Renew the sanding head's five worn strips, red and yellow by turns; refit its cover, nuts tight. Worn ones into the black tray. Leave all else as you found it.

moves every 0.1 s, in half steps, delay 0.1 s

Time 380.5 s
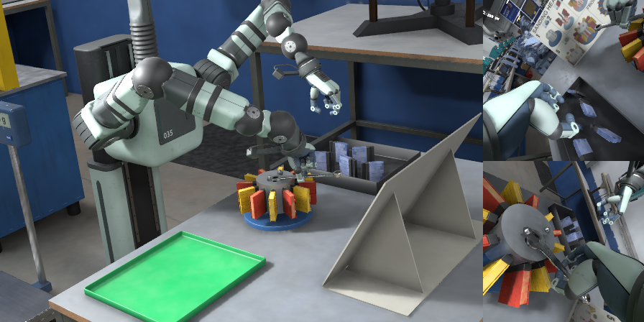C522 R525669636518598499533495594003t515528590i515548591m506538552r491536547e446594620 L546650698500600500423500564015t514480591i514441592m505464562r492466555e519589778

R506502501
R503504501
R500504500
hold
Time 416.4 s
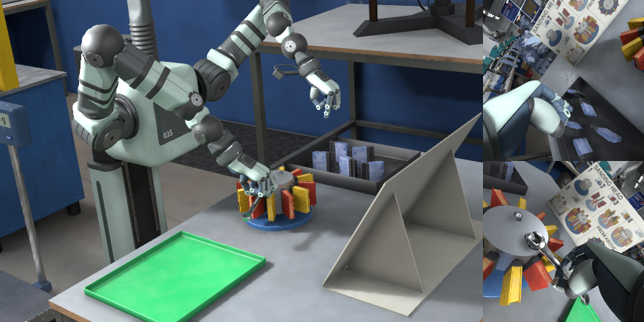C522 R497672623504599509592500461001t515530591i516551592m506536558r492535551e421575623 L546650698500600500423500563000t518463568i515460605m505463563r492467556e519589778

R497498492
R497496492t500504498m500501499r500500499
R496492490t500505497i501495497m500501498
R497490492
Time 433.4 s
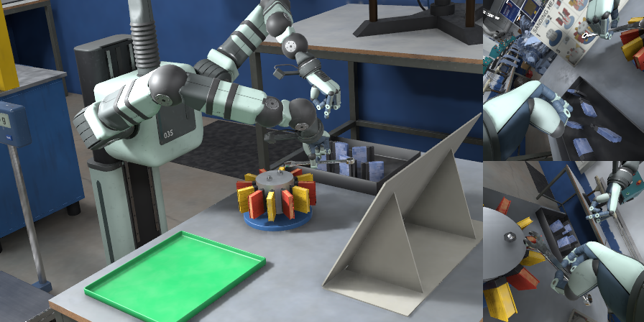C522 R534665645512599505532492594003t515527590i515548591m505537553r492536547e453600624 L546650698500600500423500563000t518463568i515460605m505463563r492467556e519589778

hold
hold
hold
hold
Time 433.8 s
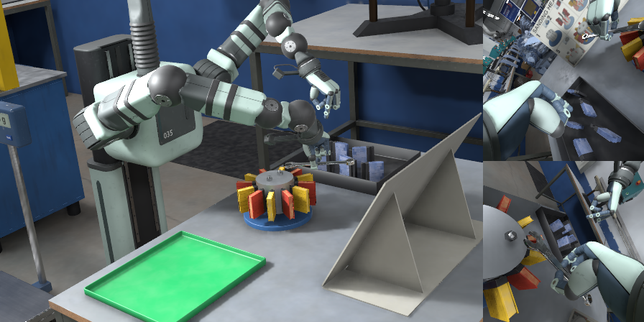C522 R534665645512599505532491594003t515527590i515548591m505537553r492536547e453600624 L546650698500600500423500564000t518463568i515460605m505463563r492467556e519589778

hold
hold
hold
hold
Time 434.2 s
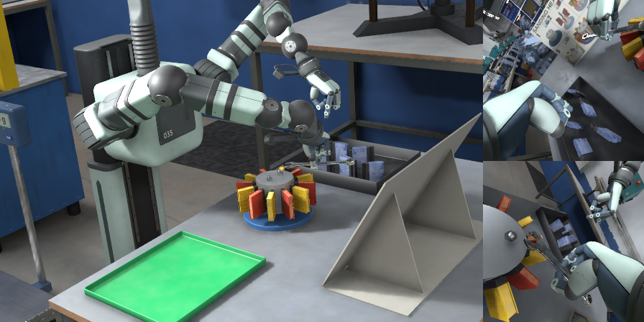C522 R534665645512599505532492595003t515527590i515548591m505537553r492536547e453600624 L546650698500600500423500563000t518463568i515460605m505463563r492467556e519589778

R494498499
hold
hold
hold
R497504507500488500500
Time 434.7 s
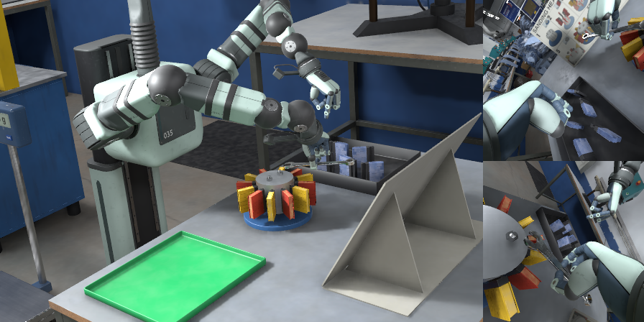C522 R533665645512599505532492595003t515527590i515548591m505537553r492536547e453600624 L546650698500600500423500563000t518463568i515460605m505463563r492467556e519589778

R498510511500476500500
R498516511499478498500
R495520508499486498500
R495516503500492500500
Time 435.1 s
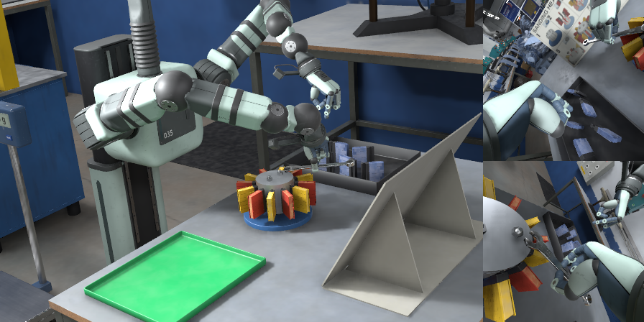C522 R534668647512599506519492598003t515527590i515548591m505537553r492536547e456603624 L546650698500600500423500563000t518463568i515460605m505463563r492467556e519589778

R496510500
hold
hold
hold
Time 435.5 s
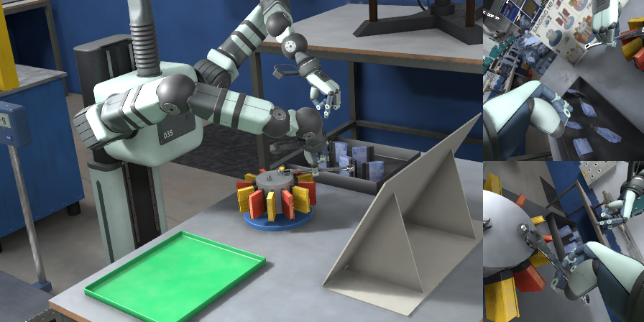C522 R533670647512599507516492598003t515527590i515548591m505537553r492536547e457605625 L546650698500600500423500563000t518463568i515460605m505463563r492467556e519589778

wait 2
R493496500497500495500
R488494500496500490500
R488492500
R490496499
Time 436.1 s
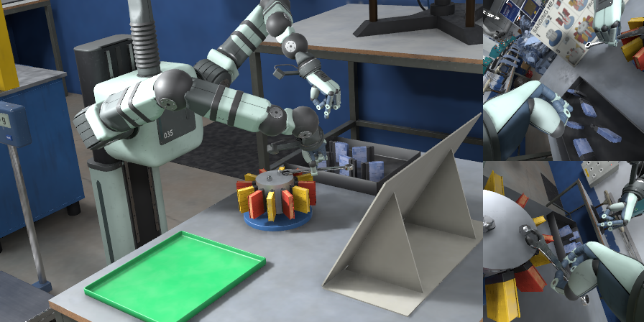C522 R532670647515599505516493598003t515527590i515548591m505537553r492536547e455603625 L546650698500600500423500563000t518463568i515460605m505463563r492467556e519589778

hold
R496500498
R496498498
R494498499
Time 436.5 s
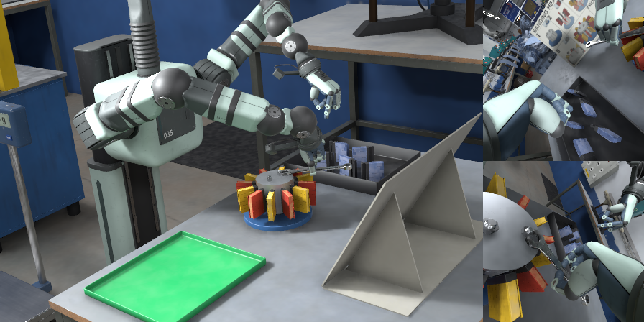C522 R532670647515599505516493598003t515527590i515548591m505537553r492536547e455602624 L546650698500600500423500563000t518463568i515460605m505463563r492467556e519589778

R494498502
R495498503
hold
R496498500
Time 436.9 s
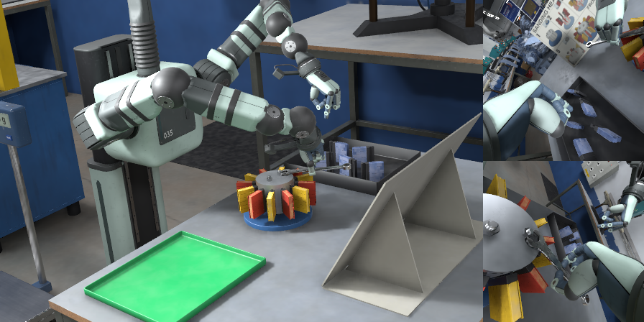C522 R531670647515599505516493598003t515527590i515548591m505537553r492536547e454601624 L546650698500600500423500563000t518463568i515460605m505463563r492467556e519589778

R494498499
R493498497
R492498498
R490498499
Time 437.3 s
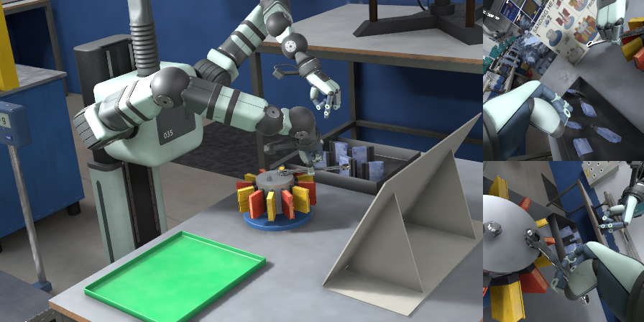C522 R531670647515599505516493598003t515527590i515548591m505537553r492536547e454601624 L546650698500600500423500563000t518463568i515460605m505463563r492467556e519589778

R490496499
R488498500
R490498499
R492498498
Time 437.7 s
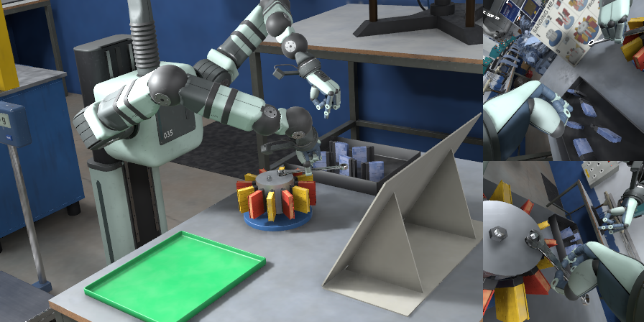C522 R529670647516599505516493598003t515527590i515548591m505537553r492536547e453600624 L546650698500600500423500563000t518463568i515460605m505463563r492467556e519589778

hold
hold
hold
hold
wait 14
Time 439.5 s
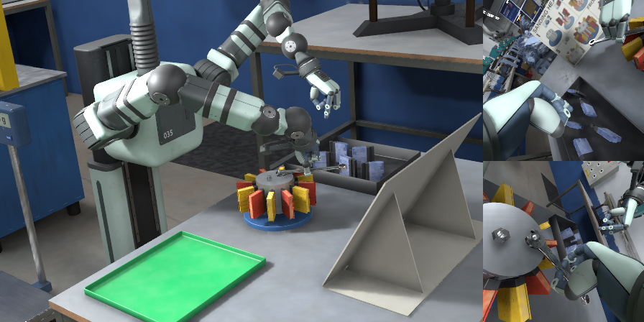C522 R529670647515599505516493598003t515527590i515548591m505537553r492536547e453599623 L546650698500600500423500563000t518463568i515460605m505463563r492467556e519589778

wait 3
R495498496500508500500
R495498489500516500500e485494488
R493498481502530499500
R491498475502542499500
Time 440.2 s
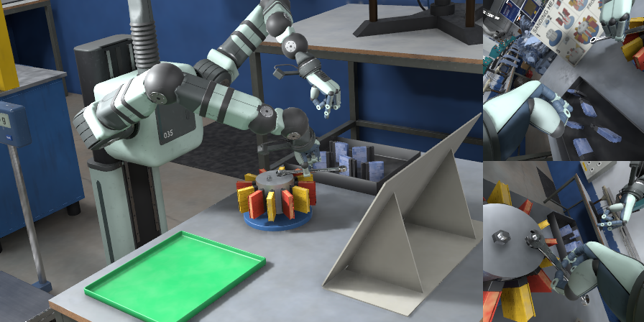C522 R528670645516599504524493597003t515527590i515548591m505537553r492536547e451598622 L546650698500600500423500563000t518463568i515460605m505463563r492467556e519589778

R486498471500550500500
R483498470500554500500
R482496471502554496500
R477498472504554495500
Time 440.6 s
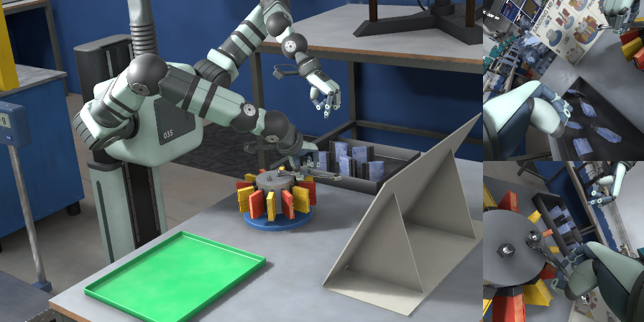C522 R526670639516599498558492581003t515527590i515548591m505537553r492536547e443592620 L546650698500600500423500563000t518463568i515460605m505463563r492467556e519589778

R476498473506554494500
R472498475506554494500t502509497i502489493
R469500477506554494500
R465500479504554495500
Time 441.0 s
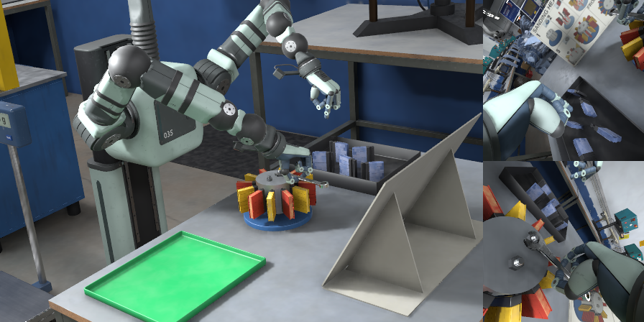C522 R522669634519598494585486551002t515529590i517549592m505537553r492536547e434586618 L546650698500600500423500563000t518463568i515460605m505463563r492467556e519589778

R462500482503554493500i500487491
R460500485503554493500
R457502489501552494500
R461502492500548496500e503480527
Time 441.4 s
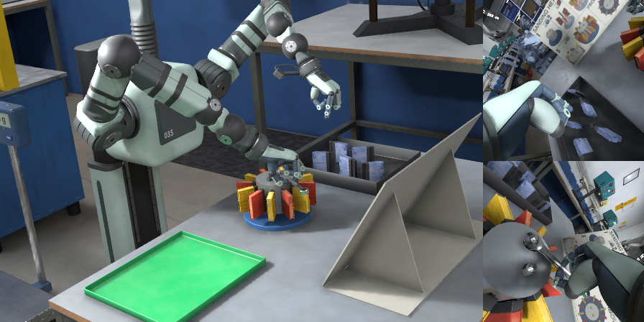C522 R516669631520597489597481513001t515530590i515550592m505537553r492536547e429581620 L546650698500600500423500563000t518463568i515460605m505463563r492467556e519589778

R468502494501536497500e506486525
R475502497500524500500e510488522
R483502499501512502500t503506498
hold
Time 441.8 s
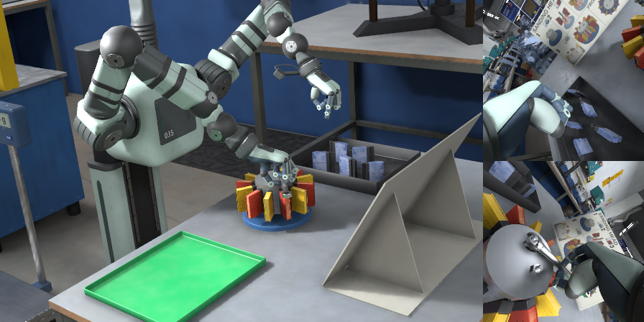C522 R511670630519597484597480490001t515530590i515550592m505537553r492536547e429577625 L546650698500600500423500563000t518463568i515460605m505463563r492467556e519589778

R493500500
hold
hold
hold
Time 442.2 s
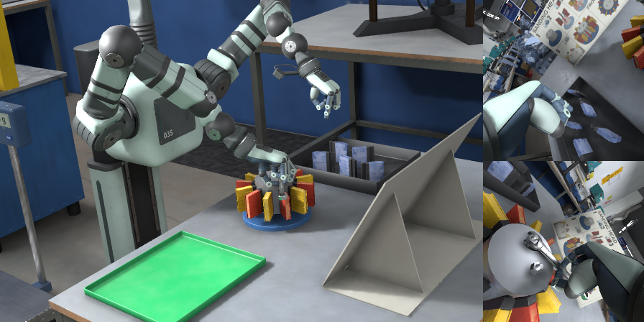C522 R511669629519597484597480489002t515529590i515549591m505537553r492536547e429576626 L546650698500600500423500564000t518463568i515460605m505463563r492467556e519589778

hold
L484500482497520495500
L470504460493542493500e516526506
L455508436487566491500
L444512420482584490500
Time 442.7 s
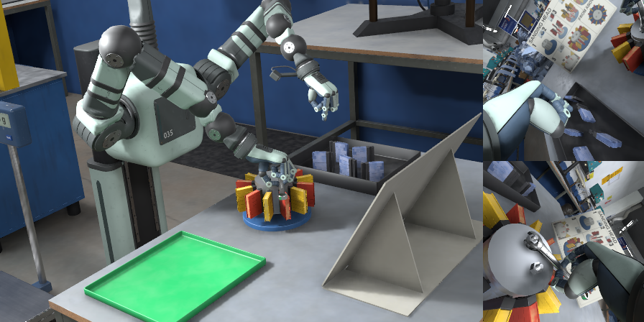C522 R511669629519597484597479489002t515529590i515549592m505537553r492536547e429576626 L543651694503600498433504574000t518463568i515460605m505463563r492467556e520591779

L438512411479592492500
L437512409478594495500
L439514408476594499500
L443518411474592505500
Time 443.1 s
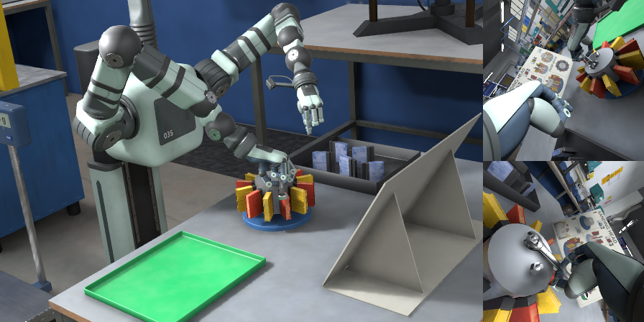C522 R511669629519597484597480489002t515529590i515549591m505537553r492536547e429576626 L531654675501598482492518598000t518463568i515460605m505463563r492467556e527599777

L449532421478582507500
L458544434483568506500
L472538461489540505500
L489524486
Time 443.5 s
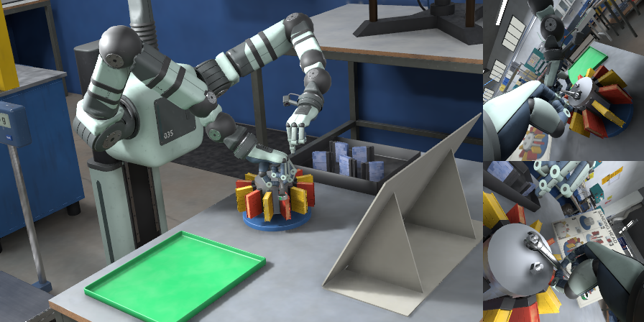C522 R511670629519597484597480489002t515529590i515549591m505537553r492536547e429576626 L521660658484594471546533582000t518463568i515460605m505463563r492467556e534604759

L496510500
hold
L496498500500500500500
L497498499
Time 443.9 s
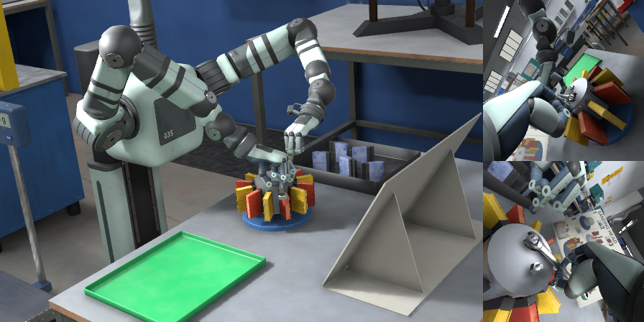C522 R511669629519597484597479489002t515529590i515549591m505537553r492536547e429576626 L520664656481593470551536579000t518463568i515460605m505463563r492467556e536606756

hold
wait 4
L494498499
hold
hold
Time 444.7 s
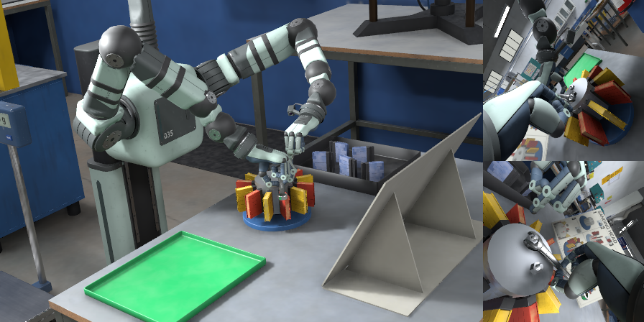C522 R511670629519597484597480489002t515529590i515549591m505537553r492536547e429576626 L520664656481593470551536578000t518463568i515460605m505463563r492467556e536606756

hold
Rt501508496 L496504500
L496510500
L496516500
L497520502e507518496
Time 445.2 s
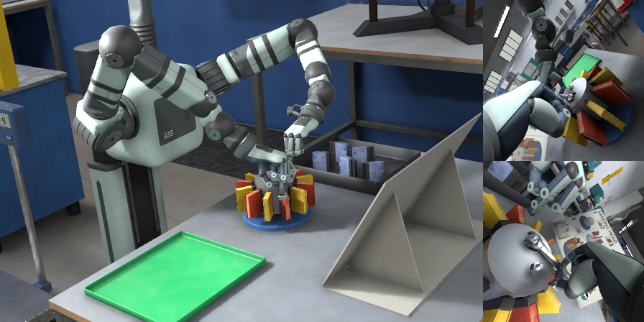C522 R511670629519597484597480489002t515529590i515549591m505537553r492536547e429576626 L520665656481593470551536579000t518463568i515460605m505463563r492467556e536607756

L497520502
L497514499
L497508499
L497504499
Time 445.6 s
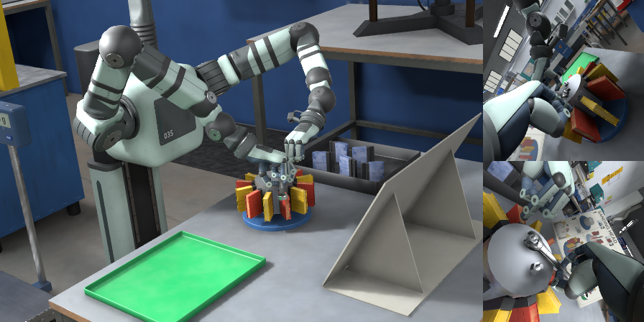C522 R511670629519597484597480489002t515529590i515549591m505537553r492536547e429576626 L520669656481593470551536578000t518463568i515460605m505463563r492467556e537609755

hold
hold
L496502500
hold
L496504500
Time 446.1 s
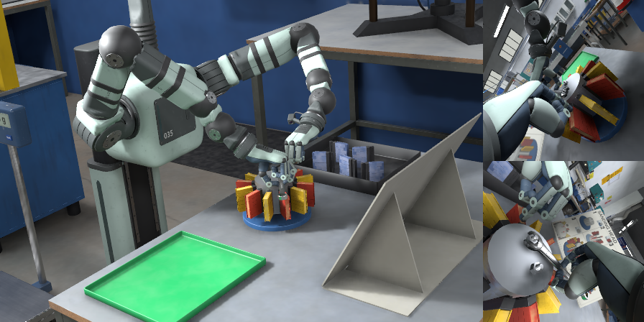C522 R511669629519597484597479489002t515529590i515549591m505537553r492536547e429576626 L520670656481593470551536578000t518463568i515460605m505463563r492467556e537609755

hold
Li499500500
hold
hold
R492502503500502500500
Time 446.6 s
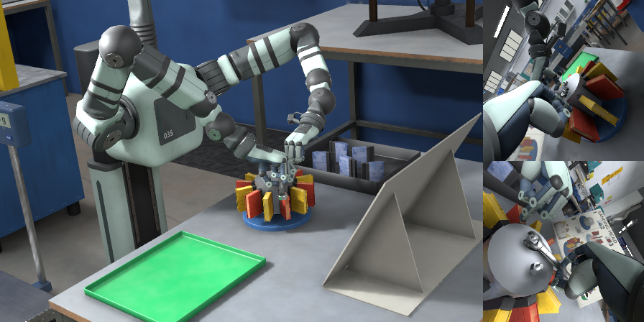C522 R511669629519597484597479489002t515529590i515549591m505537553r492536547e429576626 L519670656481593470551536578000t518463568i514460605m505463563r492467556e537610755

R489500502500504500500
R486500500499506503500
R480502499499510503500 Li500501500
R477502501500518500500
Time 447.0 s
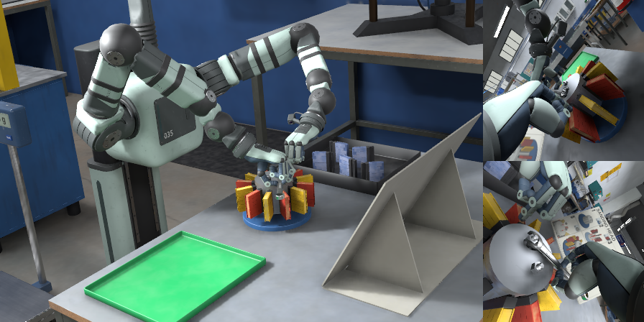C522 R510669629518597483597480485002t515529590i515549592m505537553r492536547e430576627 L519670656481593470551536578000t518463568i514459605m505463563r492467556e537610755

R475502502499524498500
R476504503499528498500
R476504503499528498500t501507497
R474502505499526498500
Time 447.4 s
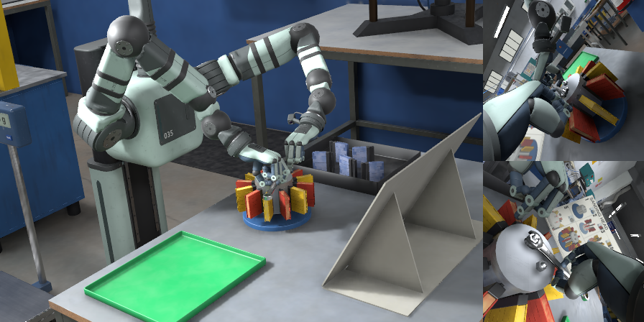C522 R506669630517596479592477468002t515529590i515550592m505537553r492536547e433573634 L520670656481593470551536578000t518463568i514459605m505463563r492467556e537610755

R475502506500524500500
R479504504501518502500
R483504504501512502500t500503499i502489493
hold
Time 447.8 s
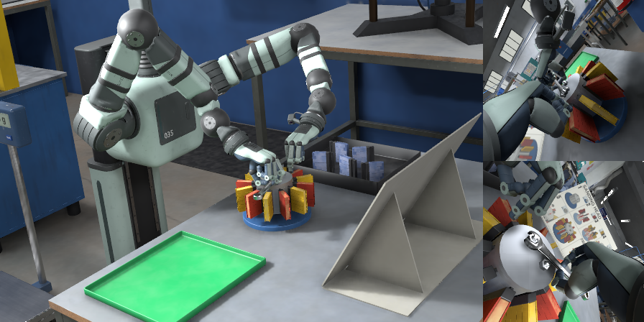C522 R504669630515596477586476455002t515529590i515550592m505537553r492536547e437571644 L520670656480593470551536578000t518463568i514459605m505463563r492467556e537610755

Rt500501500i502490495m500500501r500500501
R488502500t500499500i501493497m500500503r500499502
Rr500499503
Rm500500503
Rt500502498i501494497r500500502
Rm500499502 Li500502499
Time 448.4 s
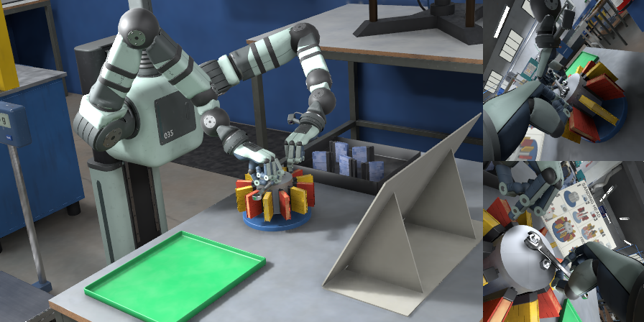C522 R503669631514596477585476454003t515528590i515551593m505537556r492535550e437571645 L519670656481593470551536578000t518463568i514460605m505463563r492467556e537609755

Ri501493497
R492504498500498504500m500500501
R500502496506488517500
R507500493511478529500
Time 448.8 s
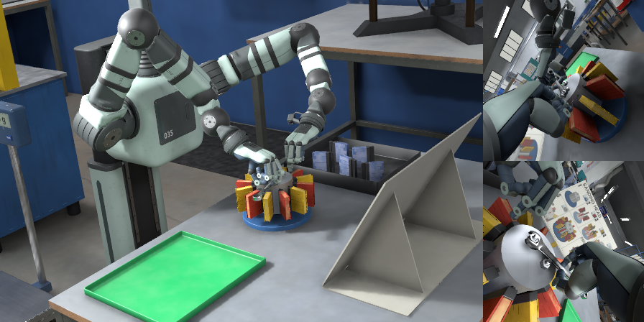C522 R503669631513597478587478455002t515530589i515551593m505537558r492535551e437571644 L519670656481593470551536578000t518463568i514459605m505463563r492467556e537609755

R506500494508480521500 L497504499i500504499
Ri501495497
Rt500503499 Li500503499
Li500501500
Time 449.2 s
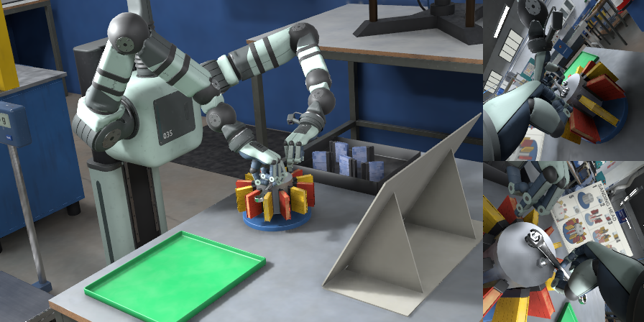C522 R504669630503599483593491463003t515528589i515549592m505537558r492535551e433572637 L519670656481593470551536578000t518463568i515461604m505463563r492467556e537610755

Li500501500
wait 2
Li499500500
hold
R499500503
hold
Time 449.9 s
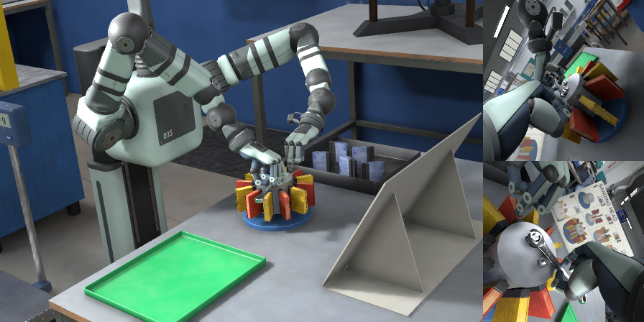C522 R504670630503599483593491463003t515528589i515550592m505537558r492535551e433572637 L519670656481593470551536578000t518463568i514460604m505463563r492467556e537610755

hold
hold
R498498501500498500500i501496498
hold
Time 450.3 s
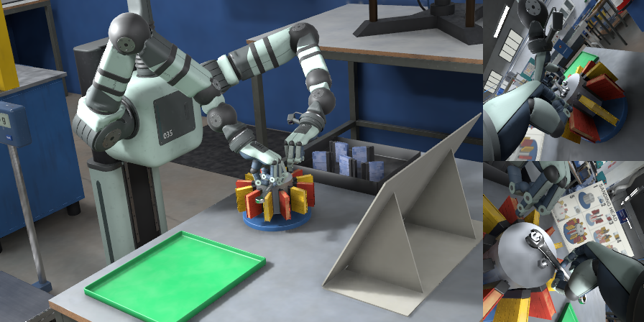C522 R504670630503599483593491464003t514528589i515550592m505537558r492535551e434572637 L519670656481593470551536578000t518463568i514460604m505463563r492467556e537610755

hold
Li500499500
R500498500500502500500t501504499
Rm500500499
Li499498501
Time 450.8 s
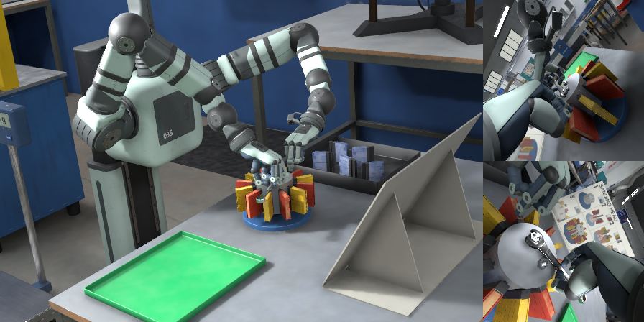C522 R505670630503599484593491464003t514528589i515550592m505537558r492535551e434572637 L519670656481593470551536578000t518463568i515461604m505463563r492467556e537610755

Rt501504498
Rr500500499 L498502501
R496500498 L498494501
R495498496 L498482501
R496498493 L497456502500498500500
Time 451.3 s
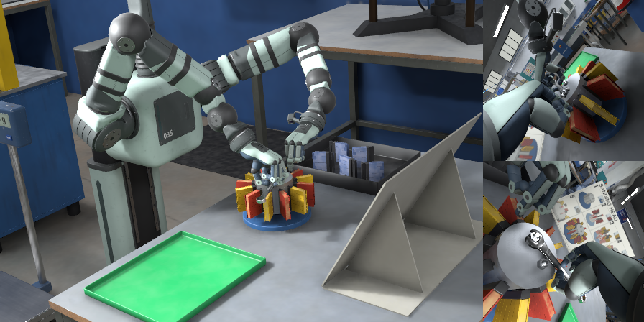C522 R505670630503599484593491464003t515528589i515550593m505537557r492535550e434572637 L520669656481594470551535579000t518463568i514460605m505463563r492467556e537609755

R496498490 L499432506502494499500i500499500
R495498489 L510412522505478497500i500499500
R496498486 L522406543510458494500i500499500
R496498486 L536424567517432494500
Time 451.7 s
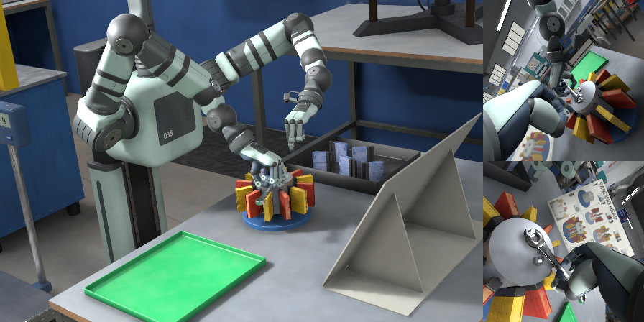C522 R504670628503599484593492464003t515528589i515550593m505537557r492535550e433572636 L522654659485594471542533585000t518463568i515461604m505463563r492467556e534603761

R497498488t501505498i500495498m500500499 L548454586523412495500i500499501e457472585
R499496491 L557478597525402498500
R500494496t501507497i501494497m500500498r500501498 L563492598524398501500
R497490499 L564504597525398505500
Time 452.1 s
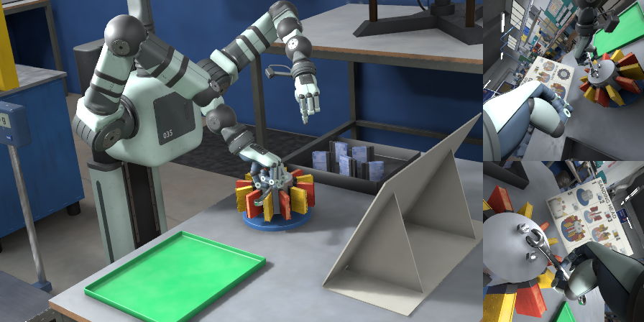C522 R504669625503599484593491463003t515528589i515550593m505537556r492535550e432573634 L533645678502599483481517597000t518463568i515461604m505463563r492467556e525596778

R497488499 L559510593523402509500e481468493
R497492499i501493497m500501498r500500499 L545518571517424508500e501488483
L529526545512452507500
L514520522506476506500
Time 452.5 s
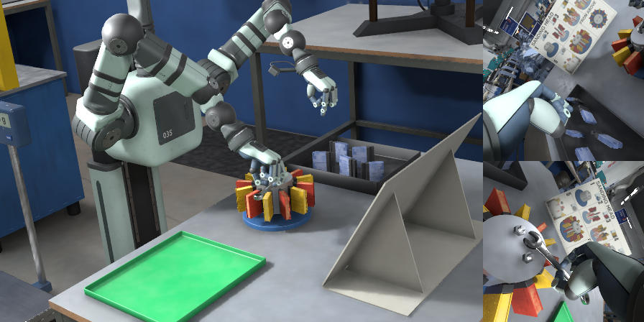C522 R504668625503599484593491463003t515528590i515550593m505537554r492536548e431572634 L545648696502600498427502568000t518463568i515460604m505463563r492467556e520592780

L502506506503492501500
L496500500
hold
hold
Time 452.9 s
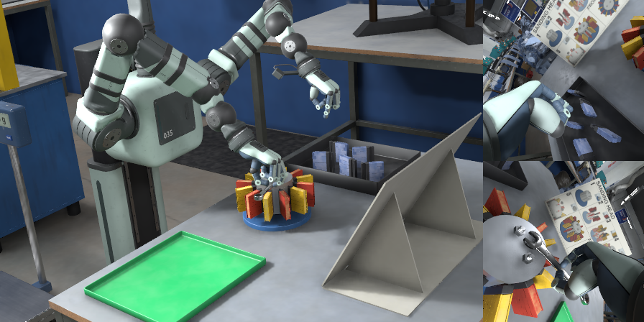C522 R504668625503599484593491463003t515528590i515550593m505538553r492536548e431572635 L546650698500600500423500563000t518463568i515460604m505463563r492467556e521591778

hold
L499500498
hold
L497500499
hold
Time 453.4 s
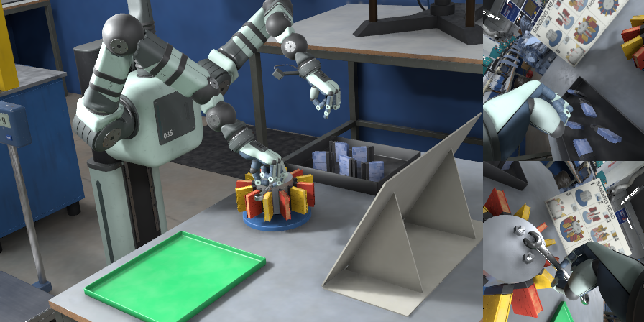C522 R504668625503599484593491463003t515528590i515550593m505538553r492536548e431572635 L546650698500600500423500564000t518463568i515460604m505463563r492467556e521591778

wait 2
R497492499
R497484499
R497472499
R492462498500494500500
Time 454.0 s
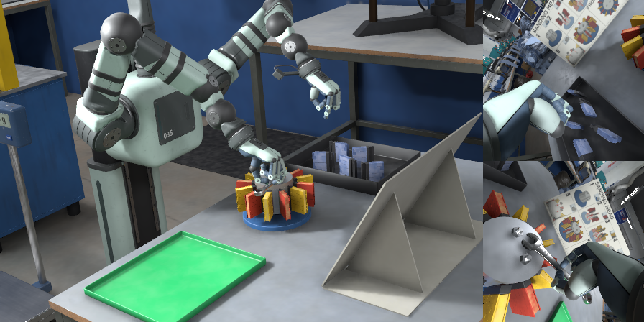C522 R504666625503599484593491463003t515528590i515549593m505538553r492536548e430571635 L546650698500600500423500564000t518463568i515460604m505463563r492467556e521591778

R471456488500472500500t501508496r500500499
R449456476501446502500
R430468464501426502500
R419482459503412501500
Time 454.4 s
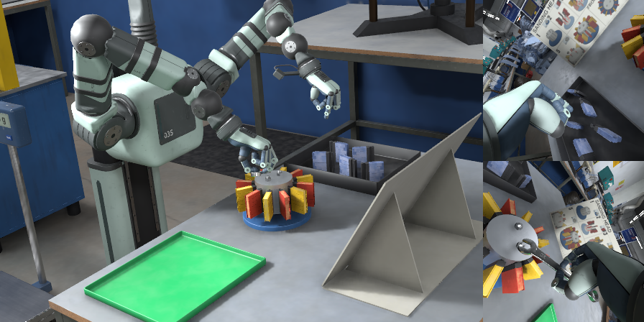C522 R497657622506599485599492490003t515528590i515549593m505538553r492536547e415570628 L546650698500600500423500564000t518463568i515460604m505463563r492467556e521591778

R416492458501404502500
R415494457501402502500e419560445
R415498457499400503500e456544464
R413500456499398503500
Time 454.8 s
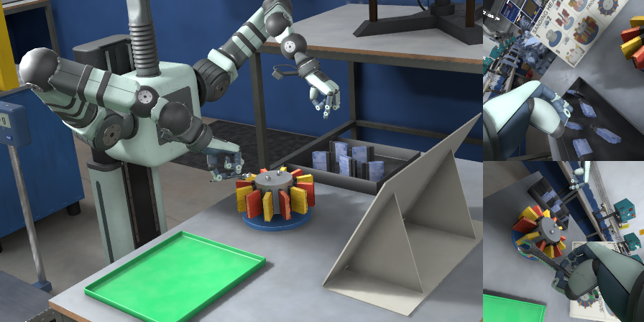C522 R480655613513599494582493556003t515529589i515550593m505538553r492536547e390582612 L546650697500600500423500564000t518463568i515460604m505463563r492467556e521591778

R413500456499398506500
R413500456499400506500
R415504457499400506500
R415508457496400505500
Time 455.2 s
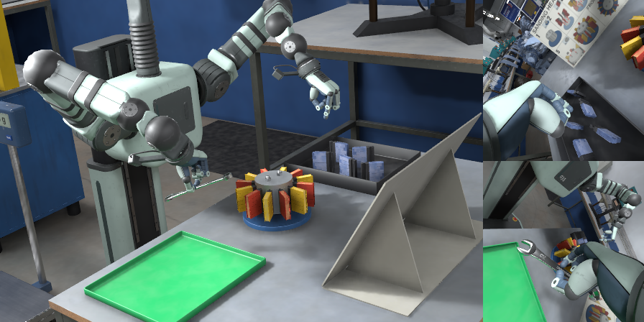C522 R461656604513599504522494597003t515529589i515550593m505538553r492536547e392583611 L546650697500600500423500564000t518463568i515460604m505463563r492467556e521591778

R416518458496400505500
R418530460494402506500
R424548463494412506500e657504552
R437562469496424505500e662538546
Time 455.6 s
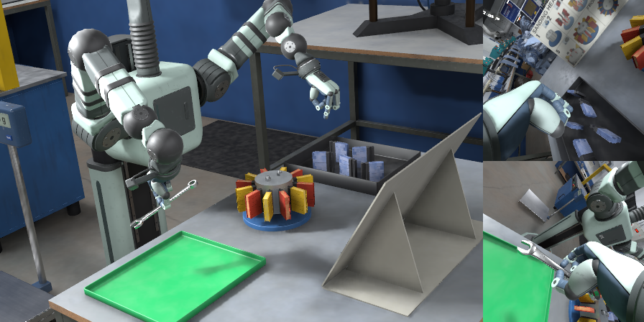C522 R443661595506599508452496588003t514528590i515550593m505538553r492536547e415575620 L546650697500600500423500564000t518463568i515460604m505463563r492467556e521591778

R453578478498442504500e647566529
R470588486498464501500e619586512
R484580494496482500500e586580504
R494564499491494501500e558562506
